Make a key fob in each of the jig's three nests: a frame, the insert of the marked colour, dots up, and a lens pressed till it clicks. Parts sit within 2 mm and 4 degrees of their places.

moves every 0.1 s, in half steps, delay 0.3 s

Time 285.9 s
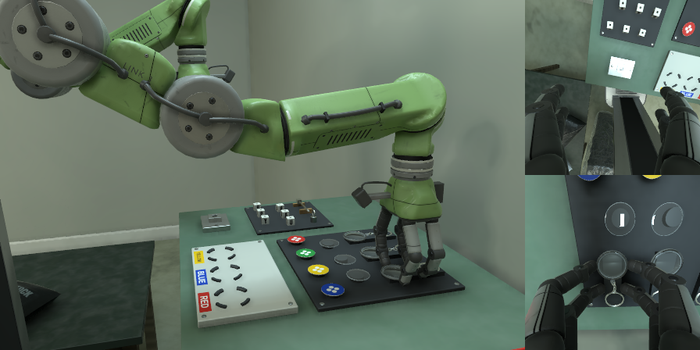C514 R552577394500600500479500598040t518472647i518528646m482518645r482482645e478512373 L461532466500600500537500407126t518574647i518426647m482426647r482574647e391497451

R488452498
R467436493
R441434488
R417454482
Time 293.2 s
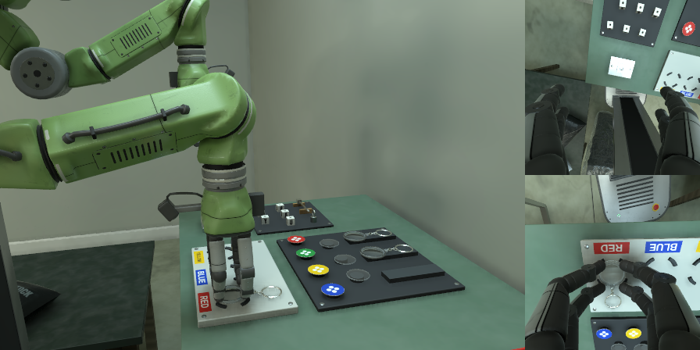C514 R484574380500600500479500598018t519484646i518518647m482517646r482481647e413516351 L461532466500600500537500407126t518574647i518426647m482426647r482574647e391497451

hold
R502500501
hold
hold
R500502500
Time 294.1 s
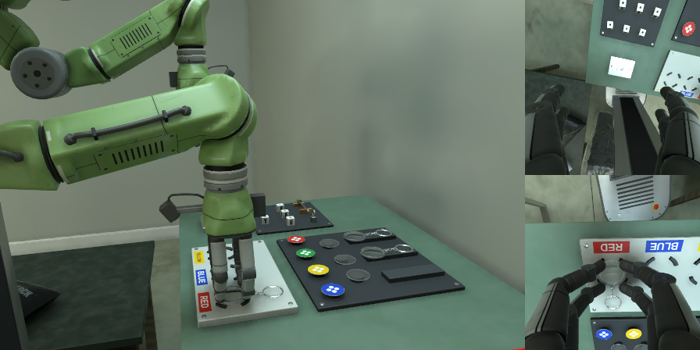C514 R484575380500600500479500598018t519484646i518518647m482517646r482481647e413516352 L461532466500600500537500407126t518574647i518426647m482426647r482574647e391497451

Rt500499500i500499499m500500499r500502499
Rt500495501i500503500m500504500r500498500
Rt500494501i500505500m500505501r500496500
Rm500505501
hold
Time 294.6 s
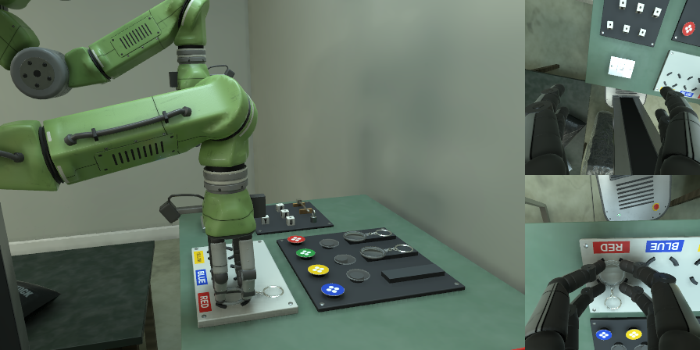C514 R484575380500600500479500598018t519484646i518518647m482517646r482481647e413516352 L461532466500600500537500407126t518574647i518426647m482426647r482574647e391497451

hold
hold
hold
hold
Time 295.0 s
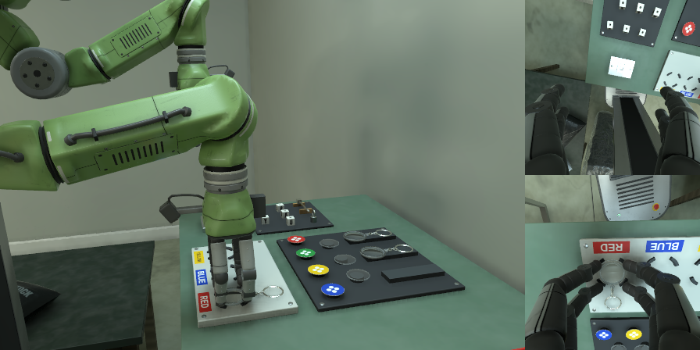C514 R484575380500600500479500598029t519478647i518522647m482522647r482477647e413516352 L461532466500600500537500407126t518574647i518426647m482426647r482574647e391497451

R501480503t500497500i500503500m500503500r500497500
R506462508
R520466534
R536480563
R544490581
R549498586
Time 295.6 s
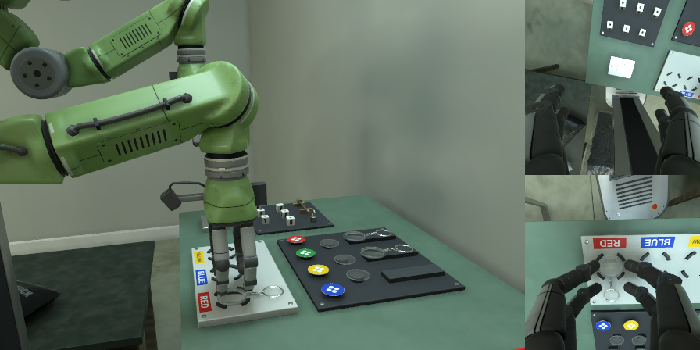C514 R485570382500600500479500598033t519475647i518525647m482525647r482475647e414516352 L461532466500600500537500407126t518574647i518426647m482426647r482574647e391497451

R548500588
R548500588
R547500586
R547500586
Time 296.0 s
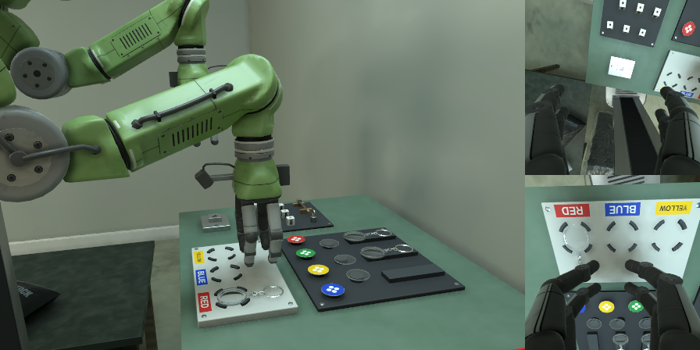C514 R495569399500600499479501598034t519475647i518525647m482525647r482475647e430519356 L461532466500600500537500407126t518574647i518426647m482426647r482574647e391497451

R546500581
R543502574
R531508557
R519512536
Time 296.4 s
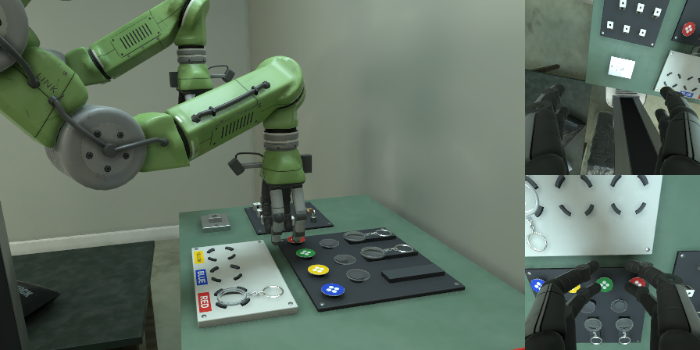C514 R506569419500600499479501598034t519475647i518525647m482525647r482475647e446520368 L461532466500600500537500407126t518574647i518426647m482426647r482574647e391497451

R509508516
hold
hold
hold
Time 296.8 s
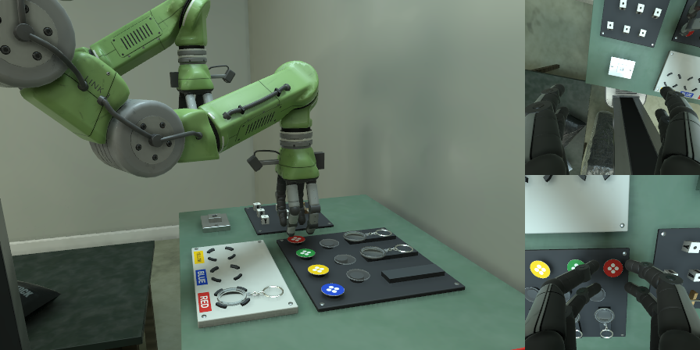C514 R512571430499600499479500598034t519475647i518525647m482525647r482475647e456519378 L461532466500600500537500407126t518574647i518426647m482426647r482574647e391497451

hold
hold
R497510497t500506500i500494500m500494500r500505500
R495520496
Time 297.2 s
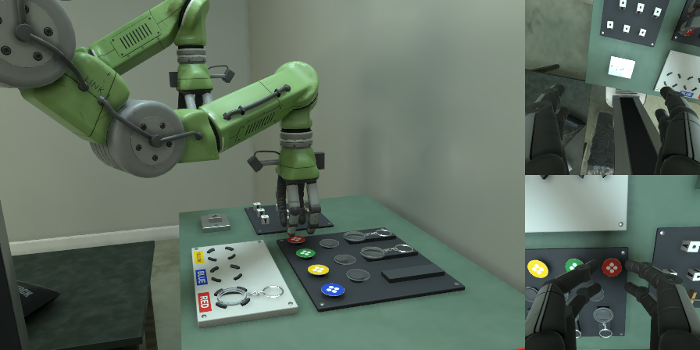C514 R512571430500600500479500598034t519475647i518525647m482525647r482475647e456519378 L461532466500600500537500407126t518574647i518426647m482426647r482574647e391497451

R495522496t500506500i500494500r500505500
R499518497t500506500i500494500m500494500r500506500
R499512497t500505500i500494500m500494500r500505500
R498506499t500506500i500494500m500494500r500506500
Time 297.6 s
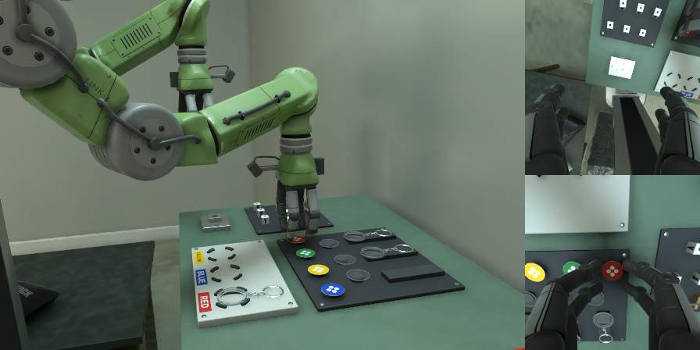C514 R512574430500600500479500598025t519480647i518521647m482521647r482478647e456520378 L461532466500600500537500407126t518574647i518426647m482426647r482574647e391497451

Rt500505500i500494500m500494500r500506500
Rt500505500i500494500m500494500r500506500
Rt500501499i500498499m500498499r500503499
R499500497t499505498i500493497m500493497r500507497
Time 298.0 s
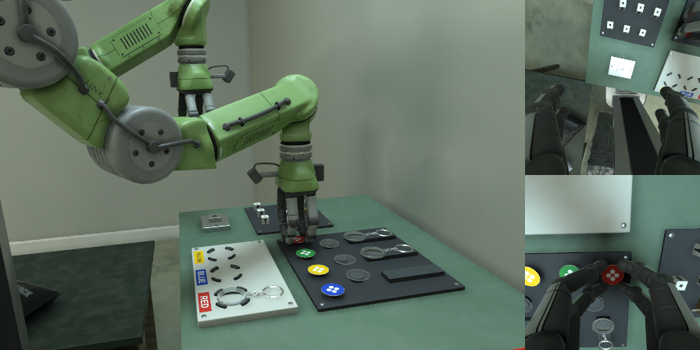C514 R512576429500600500479500598011t519487647i518514647m482514647r482484647e455521377 L461532466500600500537500407126t518574647i518426647m482426647r482574647e391497451

Rt499506498i500492497m500492497r500508497
hold
hold
hold
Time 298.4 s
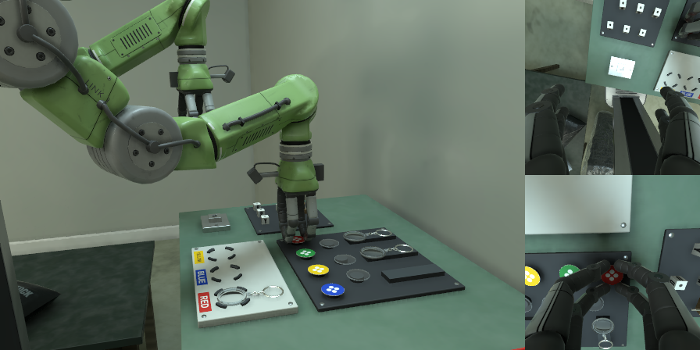C514 R512576429500600500479500598002t519491646i518509646m482509645r482490645e455521377 L461532466500600500537500407126t518574647i518426647m482426647r482574647e391497451

R496482494
R492466487
R477472461
R462488432500498500500
R452496416
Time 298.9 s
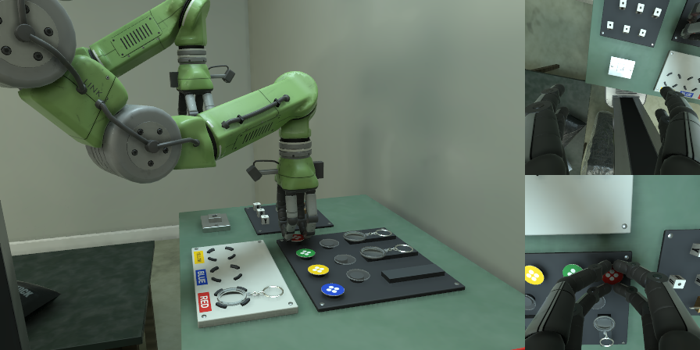C514 R511574429500600500479500598001t518492646i518509646m482508646r482490646e455521377 L461532466500600500537500407126t518574647i518426647m482426647r482574647e391497451

R450498411
R450500411499498502500t500503499r500504499
R451502414i500495498
R449502413498498499500m500496498
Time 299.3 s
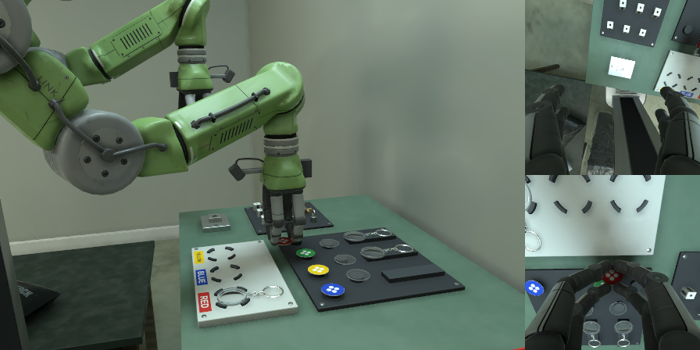C514 R503571414500600501478499598001t518492646i518509646m482508646r482490646e446521368 L461532466500600500537500407126t518574647i518426647m482426647r482574647e391497451

R449504413498498499500t500502499i500496499m500497499r500503499
R452504416497498501500i500497499m500498499r500502499e424478470
R458506424497498501500t500501499i500498499m500499499e430476482
R470514445r500501499
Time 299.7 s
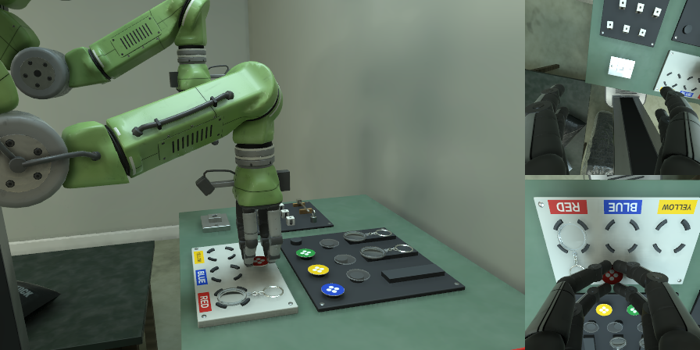C514 R493571395500600501477499597001t519492646i518509646m482508646r482490646e430520356 L461532466500600500537500407126t518574647i518426647m482426647r482574647e391497451

R481520468
R492514487t500503499i500496498m500496499r500504499
Ri500495498
R500502500
